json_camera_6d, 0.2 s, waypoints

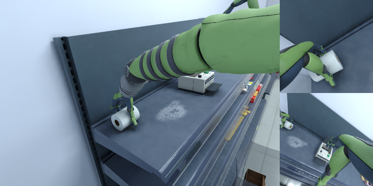R 393 -243 611, 10 91 41, -73 -21 65, 118, tips 15 -28 141, 23 110 144, 6 110 144. L -53 109 639, 10 90 42, 73 22 -65, 77, tips 15 9 145, 23 -83 144, 6 -83 144. Camera 384, -10 -91 -41
{"right": {"position": [0.393, -0.243, 0.611], "rotation": [-0.675, 0.366, -0.641, -0.731, -0.214, 0.647], "gripper": 0.118, "thumb": [0.015, -0.028, 0.141], "index": [0.023, 0.110, 0.144], "middle": [0.006, 0.110, 0.144]}, "left": {"position": [-0.053, 0.109, 0.639], "rotation": [0.677, -0.369, 0.637, 0.730, 0.223, -0.646], "gripper": 0.077, "thumb": [0.015, 0.009, 0.145], "index": [0.023, -0.083, 0.144], "middle": [0.006, -0.083, 0.144]}}

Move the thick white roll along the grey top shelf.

{"right": {"position": [0.393, -0.243, 0.611], "rotation": [-0.675, 0.366, -0.641, -0.731, -0.215, 0.647], "gripper": 0.118, "thumb": [0.015, -0.028, 0.141], "index": [0.023, 0.110, 0.144], "middle": [0.006, 0.110, 0.144]}, "left": {"position": [-0.052, 0.110, 0.639], "rotation": [0.677, -0.369, 0.637, 0.730, 0.221, -0.647], "gripper": 0.083, "thumb": [0.015, 0.013, 0.144], "index": [0.023, -0.087, 0.144], "middle": [0.006, -0.087, 0.144]}}
